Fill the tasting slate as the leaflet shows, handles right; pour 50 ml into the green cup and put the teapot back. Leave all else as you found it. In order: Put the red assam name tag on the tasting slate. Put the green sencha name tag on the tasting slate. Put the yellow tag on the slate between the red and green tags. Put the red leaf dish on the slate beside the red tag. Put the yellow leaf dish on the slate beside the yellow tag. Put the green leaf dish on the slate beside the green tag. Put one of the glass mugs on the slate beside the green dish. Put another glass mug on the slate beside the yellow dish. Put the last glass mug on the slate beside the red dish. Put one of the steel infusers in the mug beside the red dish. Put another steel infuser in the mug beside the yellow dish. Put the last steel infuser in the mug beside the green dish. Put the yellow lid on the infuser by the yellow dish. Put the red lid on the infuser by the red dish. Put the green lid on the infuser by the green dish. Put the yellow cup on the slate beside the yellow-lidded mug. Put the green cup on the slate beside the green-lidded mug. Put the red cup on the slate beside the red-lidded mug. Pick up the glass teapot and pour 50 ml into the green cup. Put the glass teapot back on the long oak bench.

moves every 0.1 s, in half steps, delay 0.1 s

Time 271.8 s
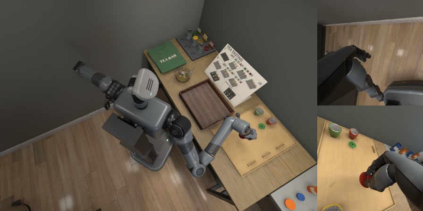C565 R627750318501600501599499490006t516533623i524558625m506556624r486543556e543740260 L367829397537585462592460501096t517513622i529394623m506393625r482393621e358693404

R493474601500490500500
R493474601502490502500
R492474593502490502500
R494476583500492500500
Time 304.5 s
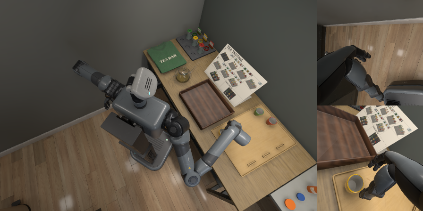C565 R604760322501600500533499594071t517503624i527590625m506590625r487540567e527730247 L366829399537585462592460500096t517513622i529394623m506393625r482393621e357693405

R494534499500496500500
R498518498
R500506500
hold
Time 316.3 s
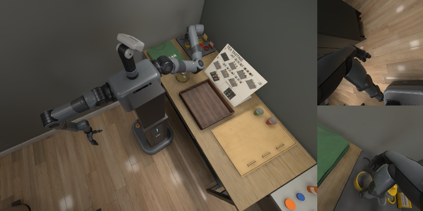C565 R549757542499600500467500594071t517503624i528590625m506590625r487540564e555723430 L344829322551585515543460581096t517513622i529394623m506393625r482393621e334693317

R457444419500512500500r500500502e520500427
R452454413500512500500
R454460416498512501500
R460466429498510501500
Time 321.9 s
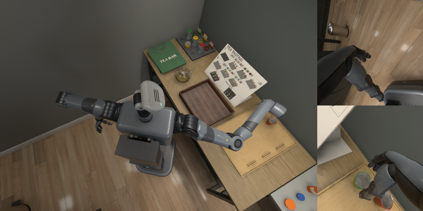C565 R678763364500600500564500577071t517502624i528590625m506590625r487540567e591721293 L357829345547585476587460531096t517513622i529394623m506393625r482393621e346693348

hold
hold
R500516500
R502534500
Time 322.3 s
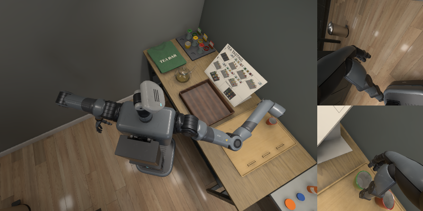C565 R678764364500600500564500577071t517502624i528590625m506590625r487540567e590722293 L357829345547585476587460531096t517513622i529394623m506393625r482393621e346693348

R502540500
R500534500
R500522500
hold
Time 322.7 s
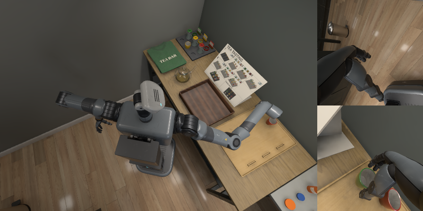C565 R679772364500600500564500577071t517502624i528590625m506590625r487540567e590724295 L357829345547585476587460531096t517513622i529394623m506393625r482393621e346693348

hold
hold
Rt500504500i500496500m500495500
hold
Ri500496500m500495500
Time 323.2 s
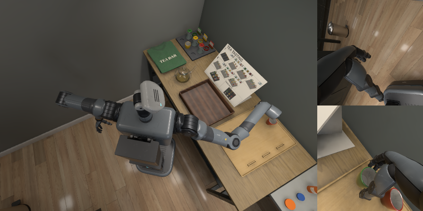C565 R679772364500600500564500577067t517504624i527588625m506588625r487540567e590724295 L357829345547585476587460531096t517513622i529394623m506393625r482393621e346693348

Rt500503500i500496500m500495500
Rt500503500i500496500m500495500
Rt500504500i500496500m500495500
Ri500495500m500495500
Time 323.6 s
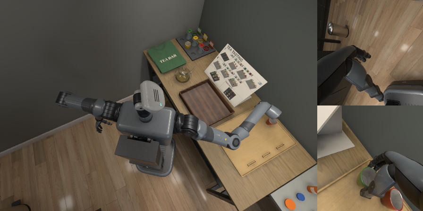C565 R679772364500600500564500577058t517508624i527583625m506582625r487540567e590724295 L357829345547585476587460531096t517513622i529394623m506393625r482393621e346693348

Rt500504500i500495500m500494500
Rt500499500i500495500m500500499
Rt500501500i500499500m500499499
Rt500507500i500498500m500496499r500500499
Rt501514499i500495499m500493499r500500497
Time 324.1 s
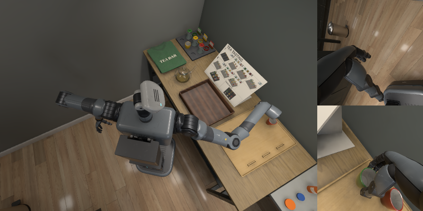C565 R679772364500600500564500577053t517509624i526579625m506578624r487540566e590724295 L357829345547585476587460531096t517513622i529394623m506393625r482393621e346693348

Rt501517498i500493499m500492498
Rr500500497
Rt501517498i499491499m500490498r500500497
Rr500500497
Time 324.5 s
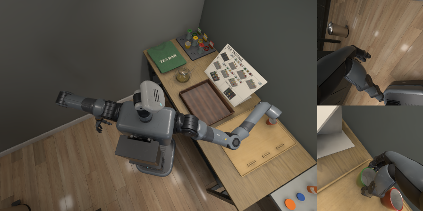C565 R679772364500600500564500577051t517511624i526579625m506578624r487540562e590724295 L357829345547585476587460531096t517513622i529394623m506393625r482393621e346693348

Rr500500497
hold
Rr500501497
R500490500
R498474500e506484489
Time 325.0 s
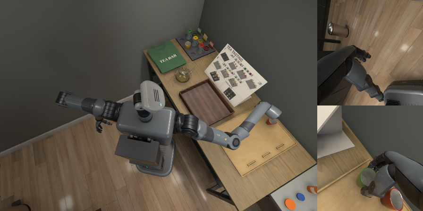C565 R679772364500600500564500577051t517511624i526578625m506578624r487541558e590724295 L357829345547585476587460531096t517513622i529394623m506393625r482393621e346693348

R492454499r500501499e505480480
R479436493500498500500
R458434486500494500500
R431444476500492500500
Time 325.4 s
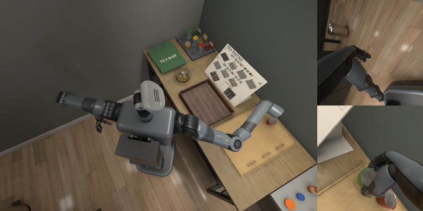C565 R676761363500600500563499577051t517511624i526578625m506578624r487542557e589720287 L357829345547585476587460531096t517513622i529394623m506393625r482393621e346693348

R411456471500490502500
R403462474500488502500 L500500500
R399466488500488502500
R398466504498488502500
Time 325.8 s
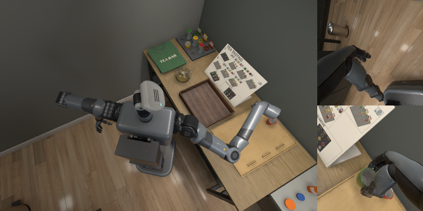C565 R657752358501600501557499582050t517511624i526578625m506577624r487542557e581723272 L357829345547585476587460531096t517513622i529394623m506393625r482393621e346693348

R402466521498488502500
R406468537500488502500
R415472547500488502500
R425474546500490502500
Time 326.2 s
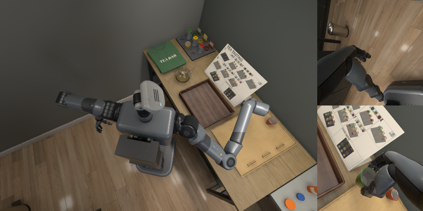C565 R636745363501600500550500587050t517511624i526578625m506577625r487542557e578723269 L357829345547585476587460531096t517513622i529394623m506393625r482393621e346693348

R442480538500492502500
R460486529500494502500
R475490517e506492501
R489496507
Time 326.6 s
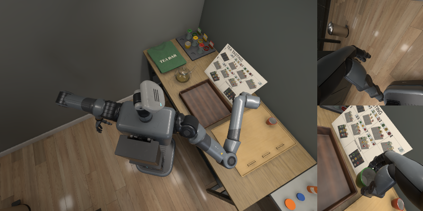C565 R625741370501600499545500589050t517511624i526578625m506577625r487542557e580722270 L357829345547585476587460531096t517513622i529394623m506393625r482393621e346693348

hold
hold
hold
B502500503
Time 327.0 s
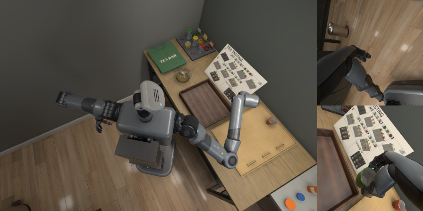C565 R624741371500600499545500589050t517511624i526578625m506577624r487542557e580722270 L357829345547585476587460531096t517513622i529394623m506393625r482393621e346693348

B508500511
B517500523
B526501533
R498502510 L499502504 B534501539
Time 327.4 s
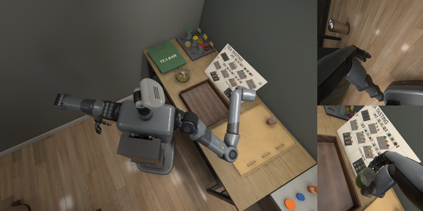C565 R618741389500600500537500593050t517511624i526578625m506577624r487542557e583722286 L354829341549585481584460538096t517513622i529394623m506393625r482393621e344693344

B541501545
R499500504 B547501554
L499500498 B551502564
R497500503501498498500 B554502571
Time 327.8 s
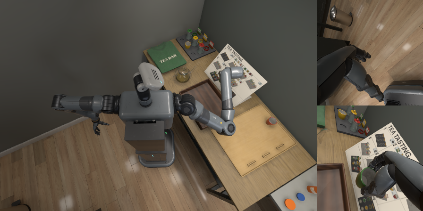C565 R602741435500600500521500598050t517511624i526578625m506577624r487542557e585722326 L351829341552585489576460552096t517513622i529394623m506393625r482393621e339693341

B556503574
R497498501500500500500 B556503574
B555503573
R498498499 B552502569
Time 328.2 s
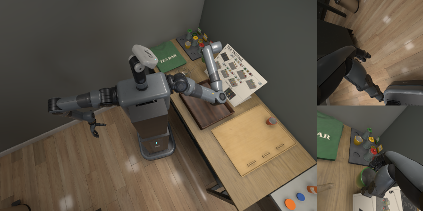C565 R569741486500600500497500600050t517511624i526578625m506577624r487542557e578722376 L346829338553585501562460568096t517513622i529394623m506393625r482393621e335693335

B547502563
B541501557
R501496496 B534501548
R503496494 L501500499 B527500537
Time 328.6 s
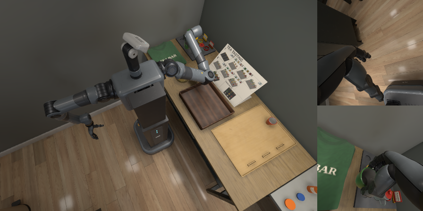C565 R537742520501600500480500598050t517511624i526578625m506577624r487542557e565722413 L343829334552585510550460577096t517513622i529394623m506393625r482393621e333693330

B519500526
R506498495 L501500501 B509500513
L500498500
hold
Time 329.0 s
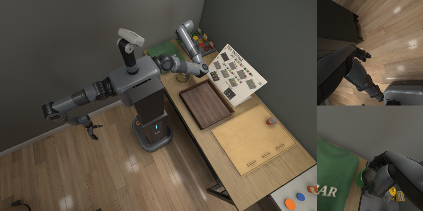C565 R528741527501600500476500597050t517511624i526578625m506577625r487542557e560722421 L342829334552585512546460579096t517513622i529394623m506393625r482393621e332693329

hold
R500500500
hold
hold
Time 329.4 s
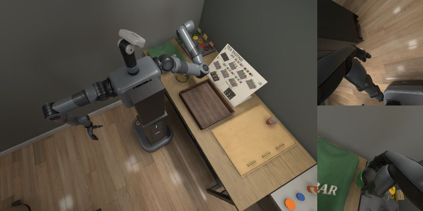C565 R528741527500600500476500597050t517511624i526578625m506577625r487542557e560722421 L342829334551585513546460579096t517513622i529394623m506393625r482393621e332693329

hold
hold
hold
R500500503
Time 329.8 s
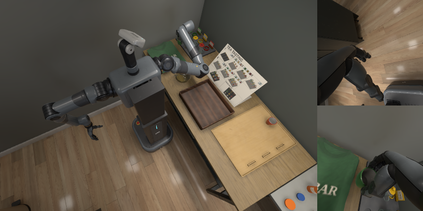C565 R528741527500600500476500597050t517511624i526578625m506577624r487542557e560722421 L342829333551585513546460580096t517513622i529394623m506393625r482393621e332693329

R503506516
R507512532500498500500
R512520553500496500500
R517528570500494500500
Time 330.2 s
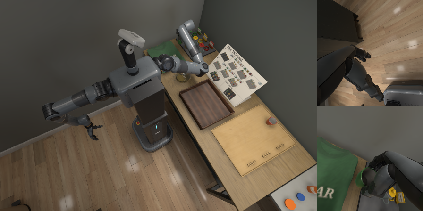C565 R529744533500600500474500597050t517511624i526578625m506577625r487542557e560721427 L342829333551585513546460580096t517513622i529394623m506393625r482393621e332693329

R519534585500494500500
R520538592500494500500
R521538596502492499500
R520538595503492500500
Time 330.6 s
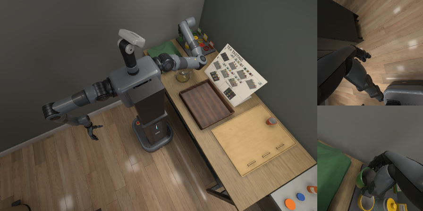C565 R534751552501600499469501595050t517511624i526578625m506577625r487542557e556719443 L342829333551585513546460580096t517513622i529394623m506393625r482393621e332693329

R517538583503494500500
R515540569503496500500
R510544547
R504546526502498499500
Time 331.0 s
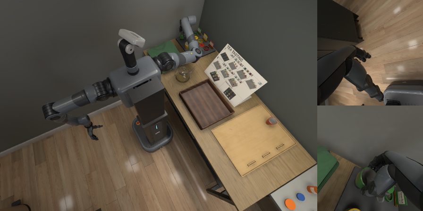C565 R537760568500600500466500594050t517511624i526578625m506577625r487542557e549718456 L342829333551585513546460580096t517513622i529394623m506393625r482393621e332693329

R501542510
R500534503
R500518500
hold
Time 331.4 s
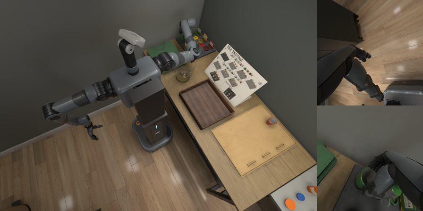C565 R537767569501600500465500594050t517511624i526578625m506577625r487542557e546721457 L342829333551585513546460580096t517513622i529394623m506393625r482393621e332693329

R500500500
hold
R500502500
R503508500
R503514500
R501518502
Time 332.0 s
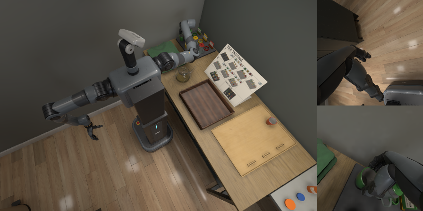C565 R538768569501600500466500594050t517511624i526578625m506577625r487542557e546721458 L342829333551585513546460580096t517513622i529394623m506393625r482393621e332693329

R500516500
R500510500
hold
hold
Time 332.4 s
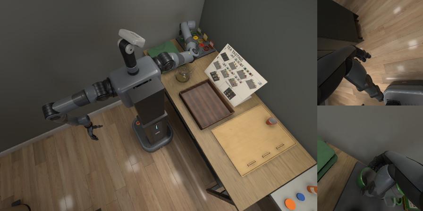C565 R538771569501600500466500594051t517511623i526578625m506577624r487542557e545722458 L342829333551585513546460580096t517513622i529394623m506393625r482393621e332693329

Rt501509500i500496500m500495499
Rt500499500i500499500m500499500
Ri500501500m500501500
Rt500499500i500502500m500502500
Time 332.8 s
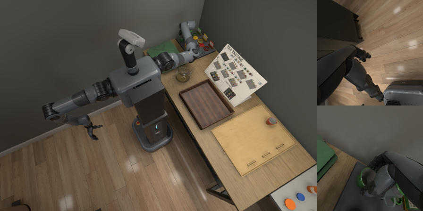C565 R538771569501600500466500594053t517508624i526579625m506578625r487542557e545722458 L342829333551585513546460580096t517513622i529394623m506393625r482393621e332693329

Rt500499500i500503500m500503500
R500496500t500498500i500503500m500503500
R500482500t500493500i501509500m500510500r500499504
R502464499t500494500i501509500m500510500r500498506
R499442493t500497500r500498506
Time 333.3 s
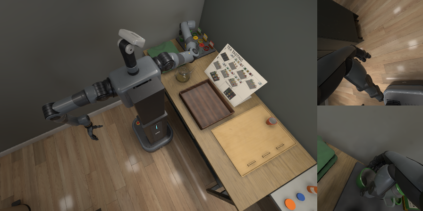C565 R538769569501600500466500594066t516504624i527586625m506586625r487541559e546721457 L342829333551585513546460580096t517513622i529394623m506393625r482393621e332693329

R497428481500502500500r500499505
R493428453500506500500r500500504
R489440427500510500500t500501500
R486454408500510500500
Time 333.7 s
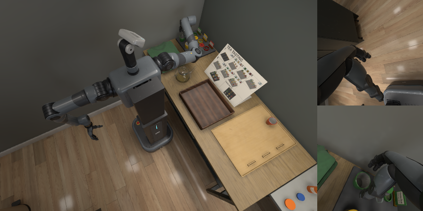C565 R537755562501600501468500595071t516502624i528590625m506590625r487540566e554718448 L342829333551585513546460580096t517513622i529394623m506393625r482393621e332693329

R485462398498510501500
R482466395498512501500
R482466398498512501500
R485470407498512501500
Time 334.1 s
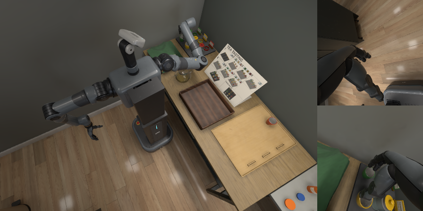C565 R533747541501600501476499597071t516503624i528590625m506590625r487540566e560720429 L342829333551585513546460580096t517513622i529394623m506393625r482393621e332693329

R488474420498510501500
R491482439497506500500
R494490460497504500500
R497496481
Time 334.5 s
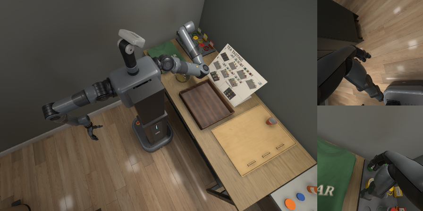C565 R531742525501600501482499598071t516503624i528590625m506590625r487540566e561722418 L342829333551585513546460579096t517513622i529394623m506393625r482393621e332693329

R499498496
hold
hold
hold
B494500495
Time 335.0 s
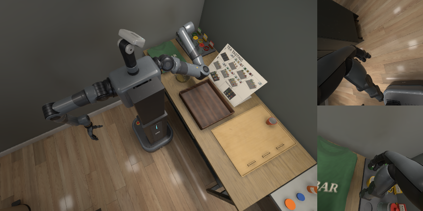C565 R530741524501600500483500599071t516503624i528590625m506590625r487540566e561722418 L342829333551585513546460580096t517513622i529394623m506393625r482393621e332693329

B484500487
B473501476
R508498490 B463501467
L503498497 B454502460
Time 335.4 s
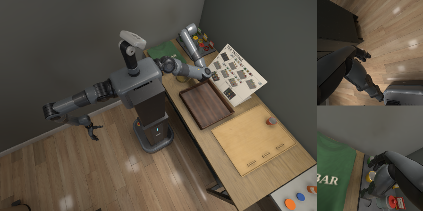C565 R541742513501600500488500599071t516503624i528590625m506590625r487540566e568722402 L344829332552585510549460577096t517513622i529394623m506393625r482393621e335693327

R503498494 B446502455
B440503449
B435503446
R501498496 B433504444
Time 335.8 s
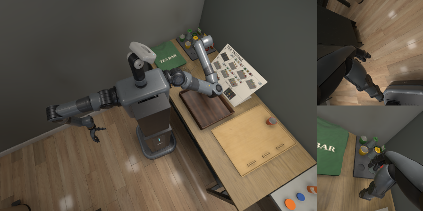C565 R571742478501600500502500600071t516503624i528590625m506590625r487540566e583722362 L350829327553585503560460570096t517513622i529394623m506393625r482393621e341693323

B432503445
B434503446
B437503449
L498502503 B443503451
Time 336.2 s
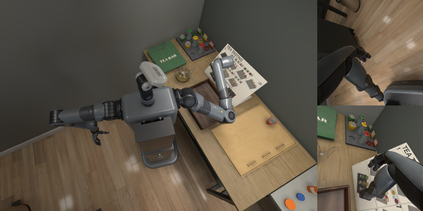C565 R600741431501600500518500598071t516503624i528590625m506590625r487540566e591722316 L357829318553585494571460559096t517513622i529394623m506393625r482393621e346693317

B450502459
L499500502 B459502467
B468501475
R497502507 B479501484
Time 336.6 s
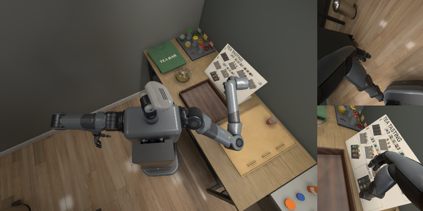C565 R615741394501600500530499595071t516503624i528590625m506590625r487540566e593722285 L360829313551585488577460550096t517513622i529394623m506393625r482393621e350692313

L500502500 B490500494
L499502502
hold
R499500504
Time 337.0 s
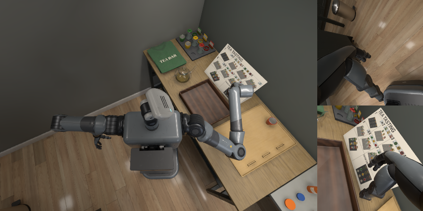C565 R617741389501600500532500595071t516503624i528590625m506590625r487540566e593722281 L361829311551585487578460548096t517513622i529394623m506393625r482393621e350693311

hold
hold
hold
hold
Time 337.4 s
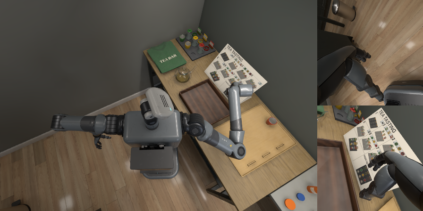C565 R617741389501600500532500595071t516503624i528590625m506590625r487540566e593722281 L361829311551585487578460548096t517513622i529394623m506393625r482393621e350693312

R512502490500504500500
R524504475500510500500
R541508458500516500500
R554512445500520500500
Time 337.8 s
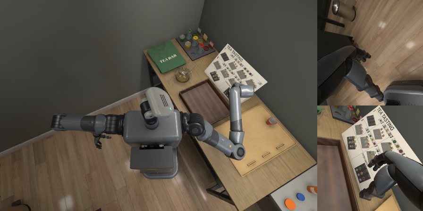C565 R620742386501600500536500593071t516503624i528590625m506590625r487540566e591723278 L361829311551585487578460548096t517513622i529394623m506393625r482393621e350693312

R565514434500524500500
R571514428500526500500
R575514430498528499500
R578516433498528499500
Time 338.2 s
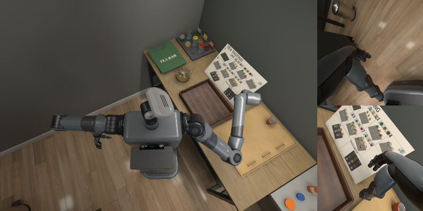C565 R635745371500600500552500585071t516503624i528590625m506590625r487540566e586725272 L361829311551585487578460548096t517513622i529394623m506393625r482393621e350693312

R582516439500530500500
R587516443501530498500
R590516448499528497500
R592516453498528499500e512492509
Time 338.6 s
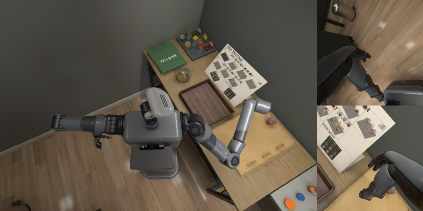C565 R653749359500600500570500572071t516503624i528590625m506590625r487540566e585726271 L361829311551585487578460548096t517513622i529394623m506393625r482393621e350693312

R595516461500530500500e520490520
R597516468501530498500e526490529
R600516473499528497500
R600516477499528497500
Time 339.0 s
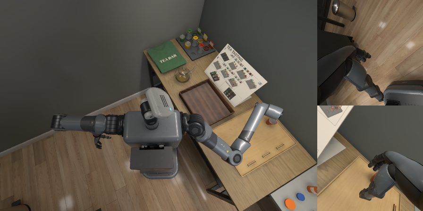C565 R674752350499600500583501555071t516503624i528590625m506590625r487540566e591723277 L361829311551585487578460548096t517513622i529394623m506393625r482393621e350693312

R597516480501528498500
R590518482501524498500
R568530484499518497500
R544540491499512497500
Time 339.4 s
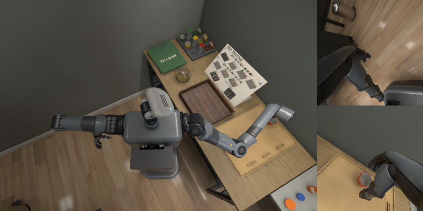C565 R694756346499600500592501539071t516503624i528590625m506590625r487540566e597720288 L361829311551585487578460548096t517513622i529394623m506393625r482393621e350693312

R523540496500508496500
R508532501
R499520502501500498500
R499506504
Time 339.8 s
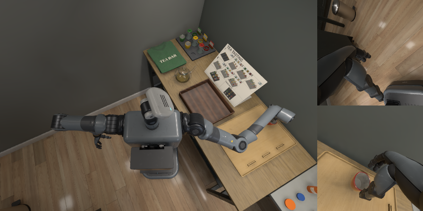C565 R698764345500600500594500534071t516503624i528590625m506590625r487540566e597722291 L361829311551585487578460548096t517513622i529394623m506393625r482393621e350693312

hold
hold
R497516501
R495532502
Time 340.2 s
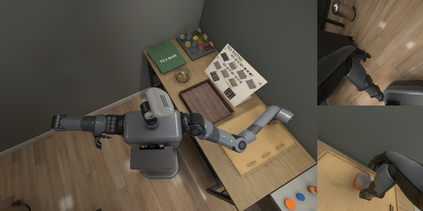C565 R698765345500600500594500534071t516503624i528590625m506590625r487540566e597723291 L361829311551585487578460548096t517513622i529394623m506393625r482393621e350693312

R496540500
R498534499
R500522500
hold
